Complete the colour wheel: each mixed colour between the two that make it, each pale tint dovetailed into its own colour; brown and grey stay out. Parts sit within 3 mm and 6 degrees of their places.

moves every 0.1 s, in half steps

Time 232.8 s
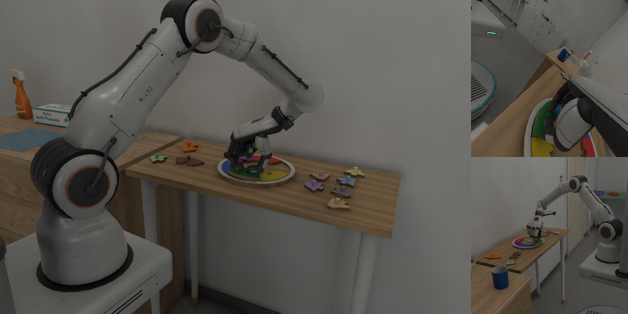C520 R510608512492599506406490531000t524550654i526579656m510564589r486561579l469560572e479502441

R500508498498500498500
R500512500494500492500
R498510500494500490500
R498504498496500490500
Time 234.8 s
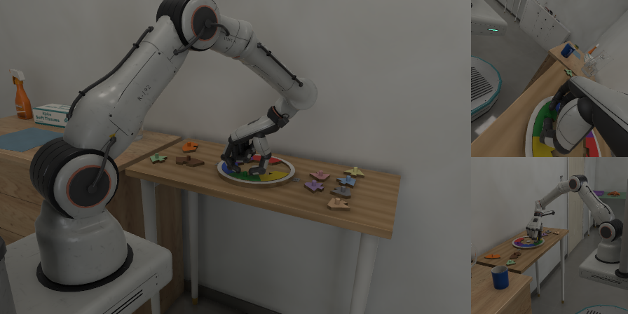C520 R511609512498600502405498532010t524544655i525589657m509562601r486557588l469556579e477501442

R498466502m500500503r500500503l500500502
R490466510500502498500m500500503r500500503l500500502
R481470523r500500503l500500502
R464480550500506500500r500500503l500500502
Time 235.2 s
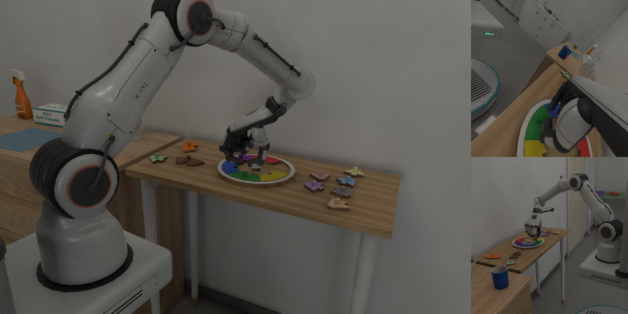C520 R509602515499600502405498533010t524544655i525590657m509561605r486557591l469556582e474499441

R447490572500508500500r500500503l501500502
R434496591500510500500l501500502
R426496603500512498500
R423498607502512498500l500499501
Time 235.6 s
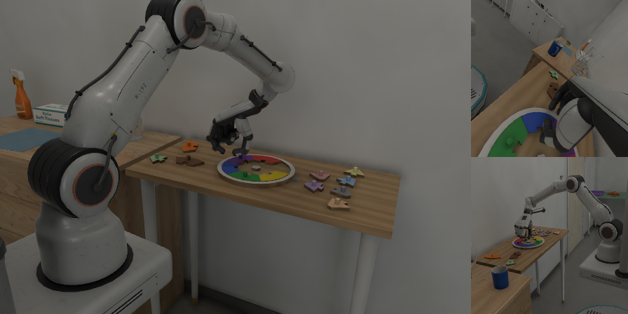C520 R496601534499600500408499540010t524544655i525590657m509561605r486557594l470556584e470501449

R423500605504512498500
R425498605504512500500
R423498607504512500500
R423498607504512498500
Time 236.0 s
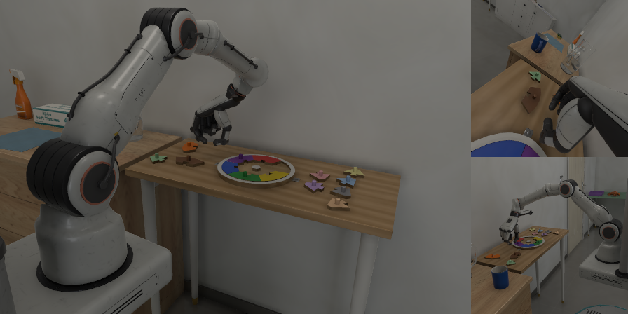C520 R480601557500600500412500547010t524544655i525590657m509561605r486557594l469555584e464508459

R423500607504512498500
R428504601504510500500
R436508593504510500500
R451514572506508500500
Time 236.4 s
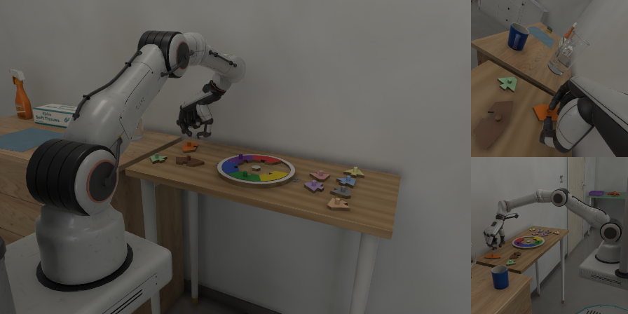C520 R465602579500600499416501554010t524544655i525590657m509561605r486557594l470555584e459521471

R468518545506506500500
R485518521
R496516506
R502512500
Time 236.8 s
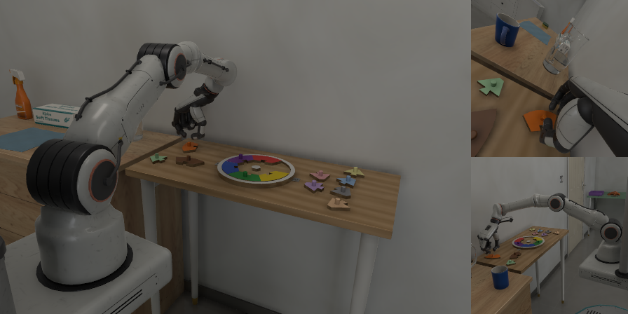C520 R460606586501600500417500556010t524544655i525590657m509561605r486557594l470555584e457526475

R502510498
hold
R502502498
hold
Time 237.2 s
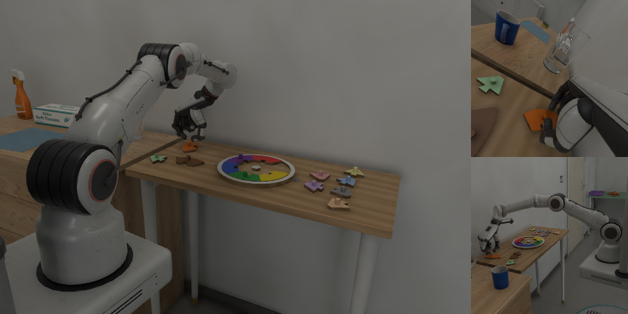C520 R460608586501600501417500556010t524544655i525590657m509561605r486557594l470555584e457526475

hold
hold
R500504496
R500510496
R500516496
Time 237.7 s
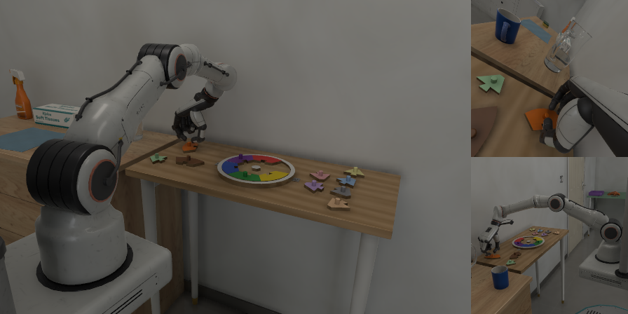C520 R460609586501600501417500556010t524544655i525590657m509561605r486557594l470555584e457526475

R500516498t500503500i500497500
R500512498t500505500i500495500
R500506498i500495500
Rt500503500i500495500
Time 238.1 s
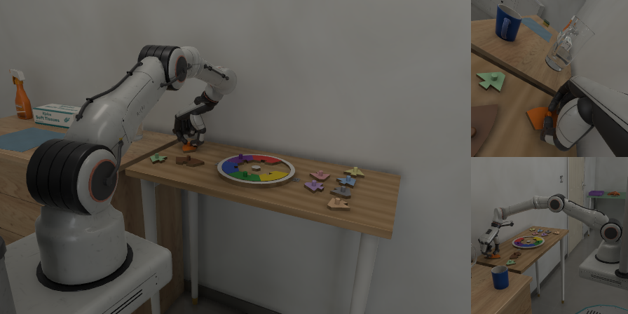C520 R460612586501600501417500556004t524549655i525586657m509561605r486557594l470555584e457527475

Rt500502500i501494500
Rt500502500i501494500
Rt500503500i501494500
Rt500499500i500499499
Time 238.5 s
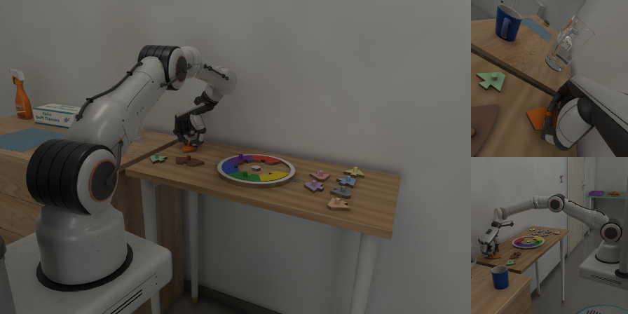C520 R460612586501600501417500556000t524550655i526581658m509561605r486557594l470555584e457527475

Rt501502498i501497497m500500499r500500498l501500499
Rt501505497i501495496m500500495r500500496l501501496
Rt501507496i501493496r500500496
Rm500500495r500500496l501501496
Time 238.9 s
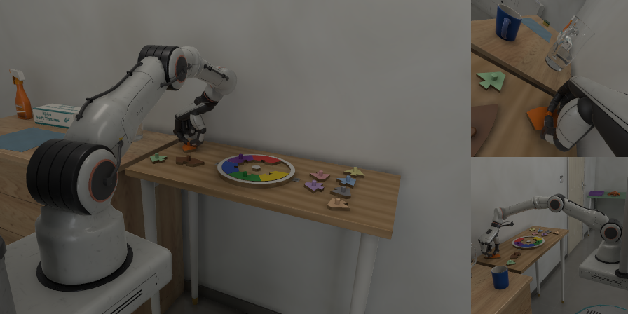C520 R460612586501600501417500556000t524551654i526580656m509562601r486557590l470556581e457527475

R500490496t501507498m500500495r500500496l501501496
R500482496i501494498r500500496
R502472498m500500496r500501496l500501497
R504466496500504500500m500500496r499501496l500501497
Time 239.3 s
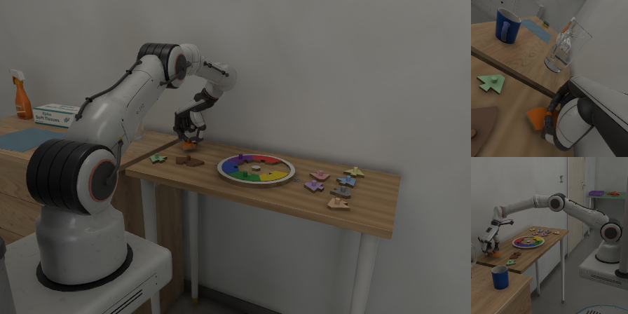C520 R460608586501600501417500556000t525551654i526580657m509562596r486557585l470557577e457526475

R516460489500514500500
R527460479500528500500t501506497m500500496r499501496l500501497
R545470468500546500500
R560478459500562500500m500501497l500501498
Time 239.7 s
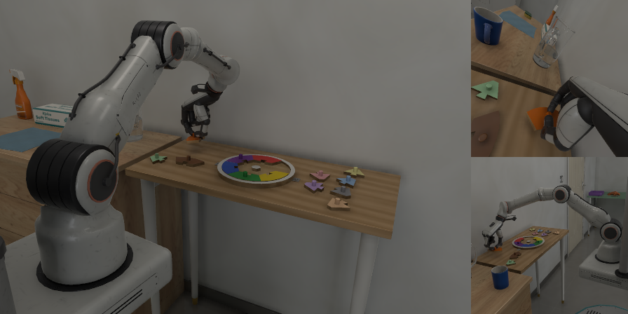C520 R467602581500600501435500576000t525551654i526580657m509562591r486558581l469559573e457513467

R570488451500572500500m500502498r500502498
R576494447500578498500
R574498449500576498500
R570496455502570498500r500502499
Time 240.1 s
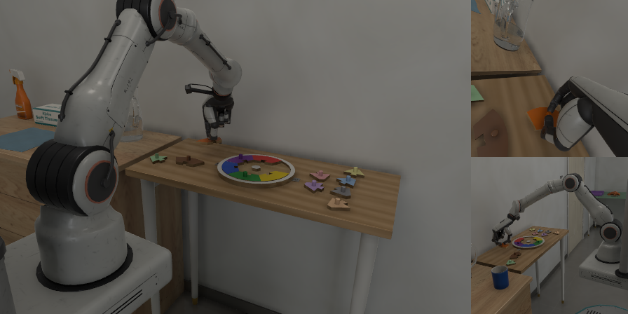C520 R483601571499600500486500599000t525551654i526580657m509564589r486560580l469559573e455497453

R560498459500562496500
R551498466500554496500
R545498470500548496500
R543498470498544496500
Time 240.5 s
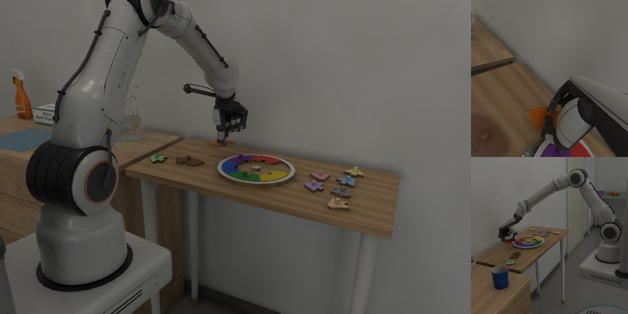C520 R494601563499600501526499597000t525551654i526580657m509564589r486561579l469559573e452491445

R541498472498540498500
R539498474498540498500
R541498474498540496500
R541498472498542496500
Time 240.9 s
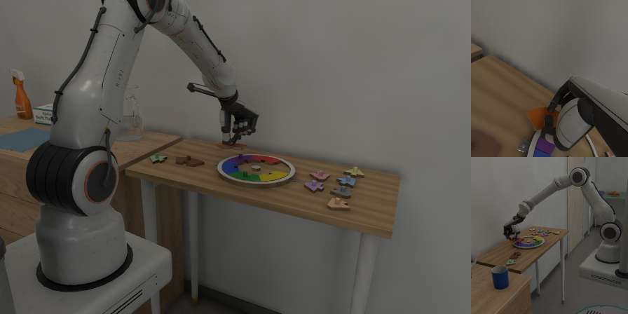C520 R502601557499600501554500584000t525551654i526580657m509564589r486561579l469559573e451489443

R543498472498544496500
R549498470498550496500
R558498463498556496500
R566498459498566496500
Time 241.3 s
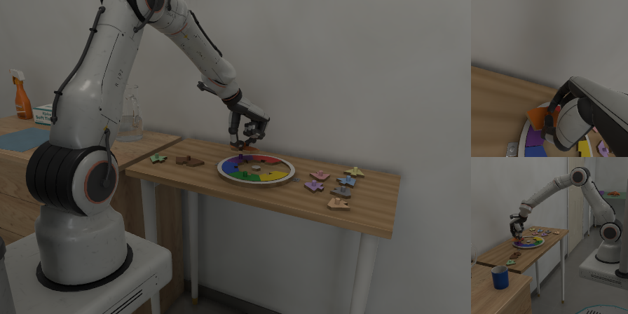C520 R513601550499600501582500557000t525551654i526580657m509564589r486561579l469559573e451489442

R574498455498574496500
R578498453498578496500
R582498448498582496500
R578500451496580496500
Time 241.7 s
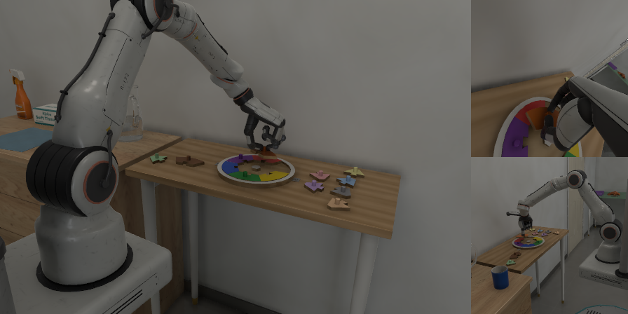C520 R529601540500600502600500502000t525551654i526580657m509564589r486561579l469559573e454493447

R574504453496578498500
R562510459496566498500
R545514470496546498500
R527516481498528498500
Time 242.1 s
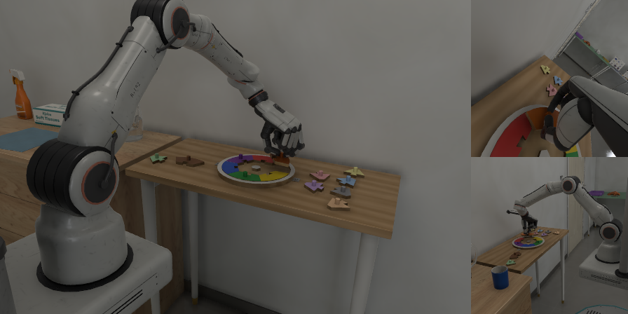C520 R541603532500600501592500461000t525551654i526580657m509564589r486561579l469559573e461501454

R514516489498514498500
R504514496
R500510500
R498506500
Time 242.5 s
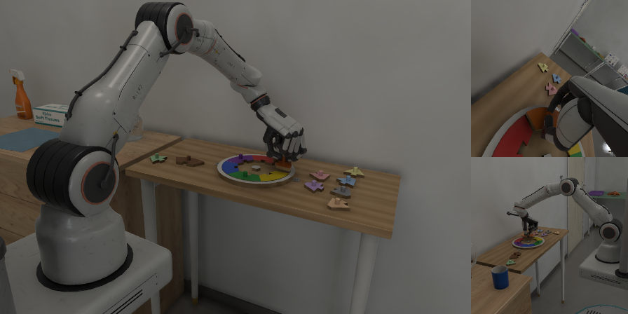C520 R542606531500600500590500457000t525551654i526580657m509564589r486561579l469559573e463504456

hold
hold
hold
R498502498500500498500
R498504498500502496500
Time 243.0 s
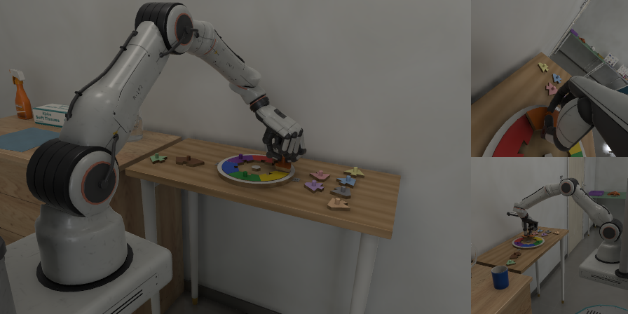C520 R542607531501600500590499457000t525551654i526580657m509564589r486561579l469559573e463504457

R498506498500502496500
R500504498
R500504496
R500504496i501493496
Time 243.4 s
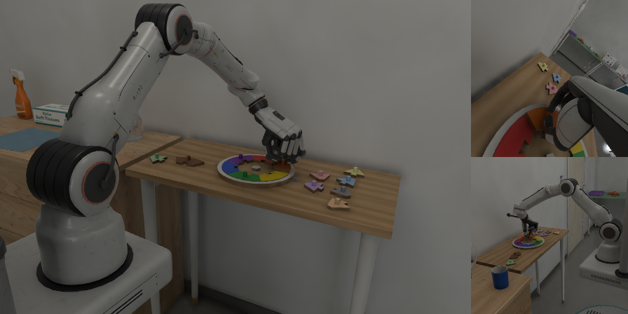C520 R542608531503600499590497457000t525551654i526580657m509564589r486561579l469559573e462505457

R498502498
R496502498
R496502498
R498506498
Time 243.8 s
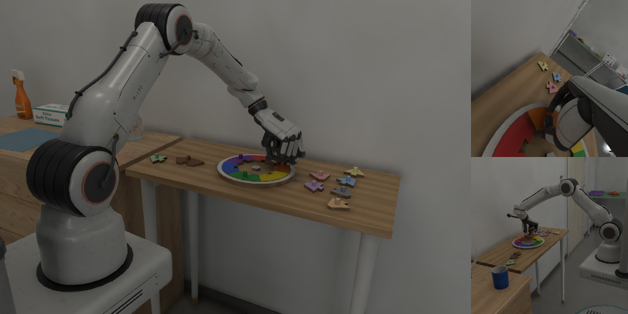C520 R541609531503600500590497456000t525552653i526580656m509564589r486561579l469559573e462505457

R500506500
R500508500
hold
hold
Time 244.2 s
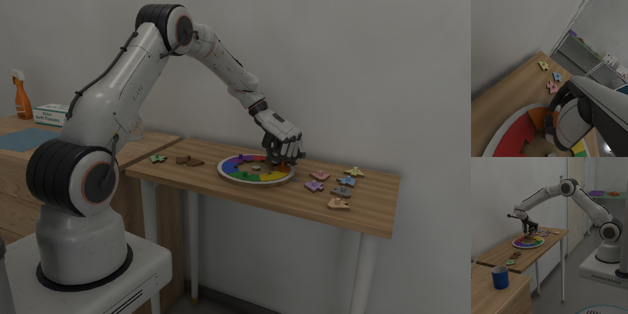C520 R542610531503600500590498456000t524552653i526580656m509564589r486561579l469559573e463505457

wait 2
R500498498
hold
Rt500504499i501494498
Rt500501499i500498499
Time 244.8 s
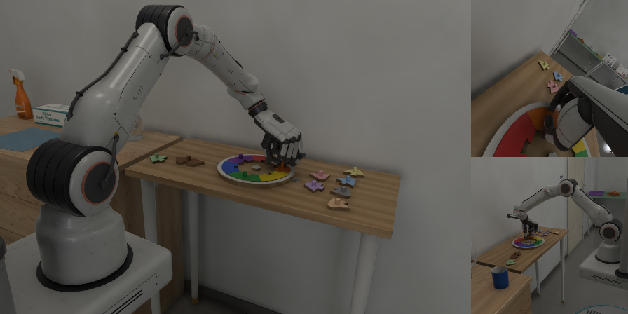C520 R542611531503600500590497457000t524551654i526580656m509564589r486561579l469559573e463506458

R500496498t500499500i500501500
hold
Rt500499500i500502500
Rt500498500i499502500
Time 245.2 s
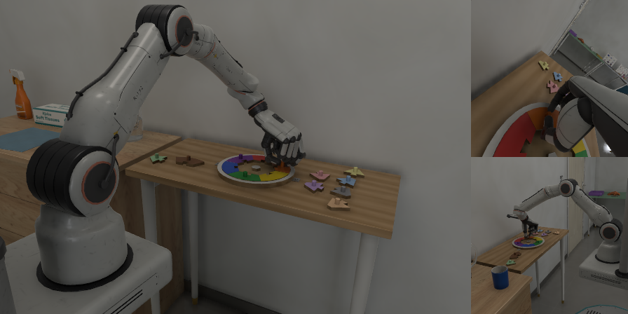C520 R542610531503600499590497457002t524549654i526582657m509564589r486561579l469559573e463505458

Rt500494501i499507500m500499502r500499502l500499502
Rt500494500m500499508r500500505l500500504
Rt500497500m500499508r500498505l500499505
R500492498m500500509r500497509l502496505
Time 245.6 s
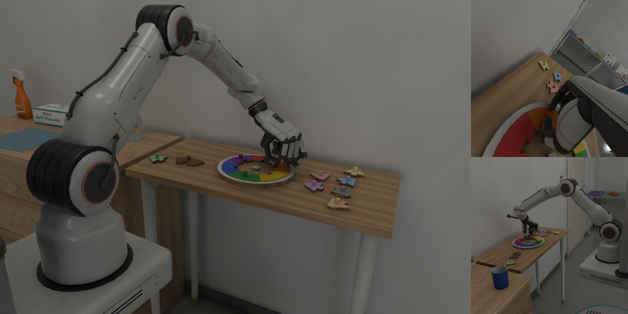C520 R542610531503600499590497457010t524544654i525589657m509562597r486560584l469558577e463505458

R500484498m500500508l501497505
R500474498m500500503r499501505l500500504
R502468498m500500503r500500503l500501504
R512466493500496500500m500500503r500500503l501500503
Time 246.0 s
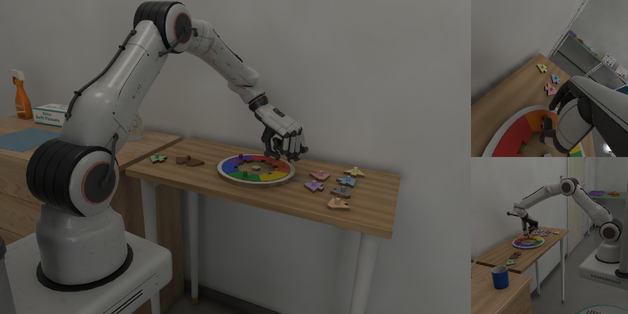C520 R542605531503600500590497457010t524545654i525589657m509562602r486558591l469557583e462504456

R527468487500492502500m500500503r500499502l501500502
R553478476500484502500m500500502r500499502l501499501
R579488467502476502500
R592500460502470502500
